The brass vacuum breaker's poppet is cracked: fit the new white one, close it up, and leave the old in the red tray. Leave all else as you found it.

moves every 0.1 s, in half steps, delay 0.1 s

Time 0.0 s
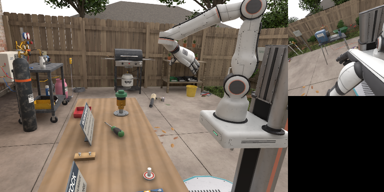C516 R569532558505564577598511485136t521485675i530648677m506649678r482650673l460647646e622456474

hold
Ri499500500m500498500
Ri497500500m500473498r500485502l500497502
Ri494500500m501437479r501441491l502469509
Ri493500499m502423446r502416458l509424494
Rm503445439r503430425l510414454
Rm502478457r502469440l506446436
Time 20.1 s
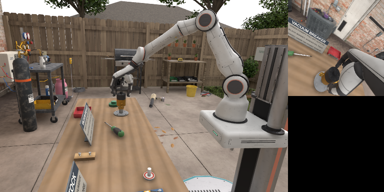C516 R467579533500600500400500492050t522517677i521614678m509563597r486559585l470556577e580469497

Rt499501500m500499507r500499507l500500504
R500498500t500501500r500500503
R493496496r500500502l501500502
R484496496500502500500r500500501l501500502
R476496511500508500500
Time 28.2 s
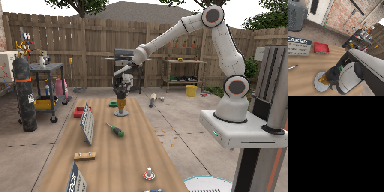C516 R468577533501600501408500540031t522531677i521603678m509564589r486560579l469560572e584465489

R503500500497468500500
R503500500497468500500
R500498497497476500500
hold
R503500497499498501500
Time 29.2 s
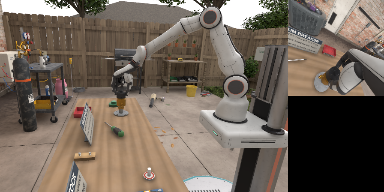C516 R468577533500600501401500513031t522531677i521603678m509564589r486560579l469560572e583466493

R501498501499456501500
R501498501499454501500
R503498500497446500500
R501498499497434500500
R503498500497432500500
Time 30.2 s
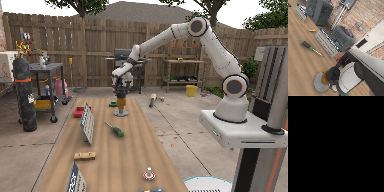C516 R468577533500600500417500444031t522531677i521603678m509564589r486560579l469560572e573476504

hold
R501494499
R501486499
R503478497
R504468496504504496500
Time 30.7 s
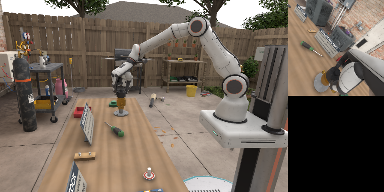C516 R468574532500600500417500444031t521531677i521603678m509564589r485561580l469560572e574475504

R502462491508508491500
R502466483514514485500
R505478474518520481500
R506488467519524479500
R507494463521526484500
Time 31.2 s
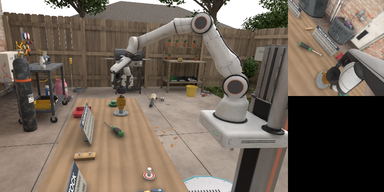C516 R469568528515598511411518459031t521531677i521603678m509564589r485561580l469560572e576471496

R510500460521526486500
R511502459522526488500
R514508456524528492500
R514512453524528498500
R518516451523528502500
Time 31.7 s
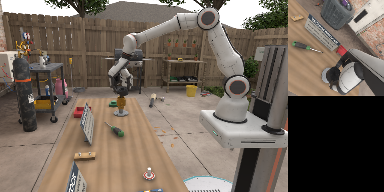C516 R472569519528593523406531486031t521531677i521603678m509564589r485561580l469560572e578468488

R518520451522528509500
R518526451519526515500
R521528451515524516500
R521534454509522519500
R521536457504518523500
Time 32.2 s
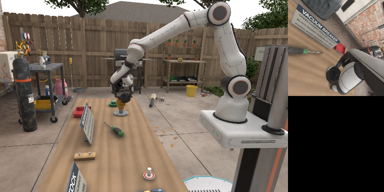C516 R477576506522592532403518516031t521531677i521603678m509564589r485561580l469560572e586463477

R521542460498518523500
R518544465492518523500
R517550470485518522500
R515554475481520521500
R513556482477520516500
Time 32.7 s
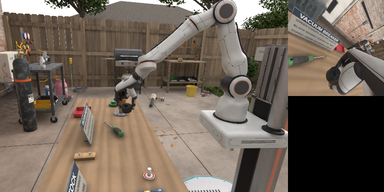C516 R480590496507598521405500532031t521531677i521603678m509564589r485561580l469560572e589462475

R511558488474520514500
R507552495475520512500
R504546501480516506500
R504536501489510503500
R501522501494504503500t505544486
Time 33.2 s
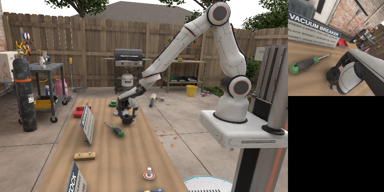C516 R481604493501600501411500546031t521531677i521603678m509564589r485561580l469560572e582465477

R501510501t503529493i503471493
R501502501t501507499i501493499
Rt500499500i500501500
Rt500499500i501501500
Rt500499500i500501500
Rt500498500i500501500
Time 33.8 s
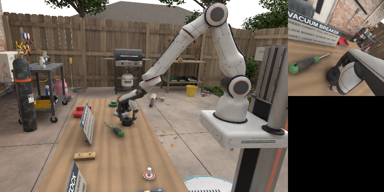C516 R481606493500600500411500546035t521528677i521606678m509564589r485561580l469560572e581465477

Rt500492500i500506500m500499504r500499502l500499502
Rt500488500i500512500m500499508r500498506l501497507
Rt500492500i500508500m500499508r500498505l500498505
Rt500498500i500502500m499500509r500498509l501498507
Ri500497500m499499508l501499506
Rm500499507r500499507l502498504
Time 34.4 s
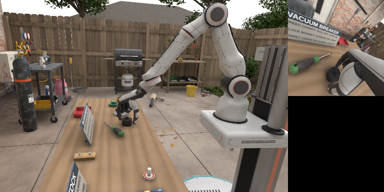C516 R481606493500600500411500546049t521519677i521615678m509563600r486558589l469556580e581465477

Rr500500503l501500502
Rt501500500r500500502l501500502
hold
R501496501
R501488501
R500476500
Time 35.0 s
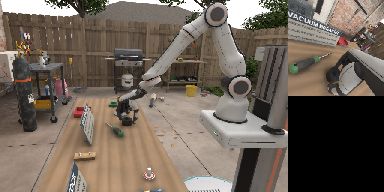C516 R481606493500600500411500546047t521520677i521613678m509562605r486557594l470556585e582465477

R501458501497502500500
R503446503493504502500t500504500i500496500
R503442508489510509500t500510500i500490500
R506450517485516513500t500512500i500488500
R507456525481520518500t500511500i500488500
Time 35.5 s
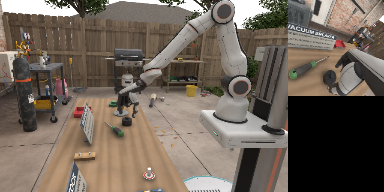C516 R481593494495600494414499551037t522526677i521606678m509562605r486557594l470556585e592461478

R505460530480520519500t500511500i500488500
R506464535478522518500t500510500i500488500
R506466538477522516500t500511500i500494500
R506470538478522515500t500504500i501494500
R506472541478524515500t500504500i500497500
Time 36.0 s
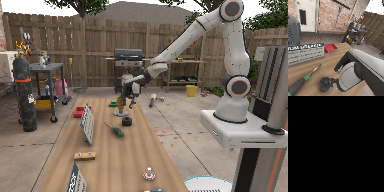C516 R481583501476594477426498567013t522542677i522591678m509562605r486557594l470556585e601458479

R503472544478524515500t500505498i501492498m500500499r500500499l500500499
R505474545478522515500t500501500i500499500m500500501r500500501l500499500
R506474546478522515500t500501500r500500501l501500500
R507476545476520514500r500500501l501500500
R506478546474520514500
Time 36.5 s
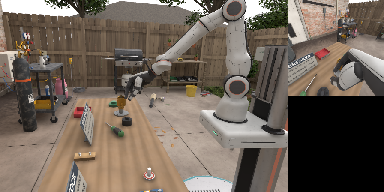C516 R481576513456583465442504582008t522545677i522587678m509562606r486557594l470555585e605458481

R505482548475522512500
R503482549475522512500
R505484548475520512500
R505488548475520512500
R505492545479520511500
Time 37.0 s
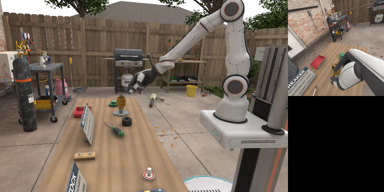C516 R482571525440567456457520588008t522545677i522588678m509562606r486557594l470555585e604458485

R504498531490518510500
R502502521500516511500
R502502515505514510500
R502500510509514505500
R504502504513512501500
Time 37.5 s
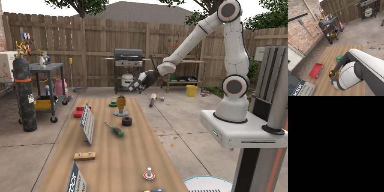C516 R481570533427558463469521593008t522545677i522588678m509562606r486557594l470555585e603458486

R503502500514510499500
R501502499514510497500
R500502497515510495500
R500502497514508494500
R501504499514508494500
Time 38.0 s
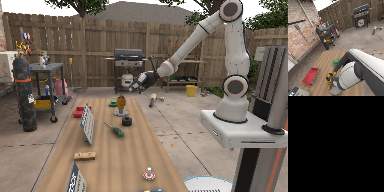C516 R481571534426564478478508597008t522545677i522588678m509562606r486557594l470555585e603458483

R501504499513508495500
R501504499510508495500
R501502499506504497500
R500500500504502498500
hold
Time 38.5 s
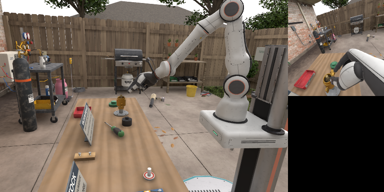C516 R482572534428568488483500599008t522545677i522588678m509562606r486557594l470555585e602458482

hold
R500498500
R493502499
R481506496
R464514494
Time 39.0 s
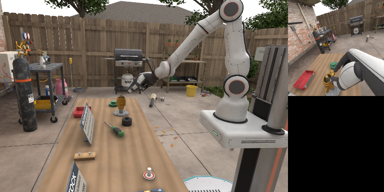C516 R480573534428568488484500599008t522545677i522588678m509562606r486557594l470555585e600459483

R452520493
R456526495
R469524496
R484518496
R496510499
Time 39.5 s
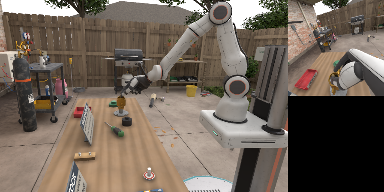C516 R470579533428569488484500599008t522545677i522588678m509562606r486557594l470555585e589463486

hold
Rt499499500
hold
Rt499505500i500494500
hold
Ri500499499
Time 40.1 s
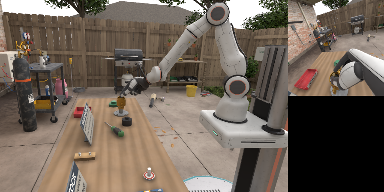C516 R469580533428568489484500599005t521548677i522587679m509562606r486557594l470555585e588463486

R501500499t500505500i500500499
Rt500503499i501492498m500500499r500500499
Rt501508497i502485497m500500496r500500496l500501497
Rt501512496i503480495m500499495l501500496
Rt501511496i503481494m500500495r500500496l501501496
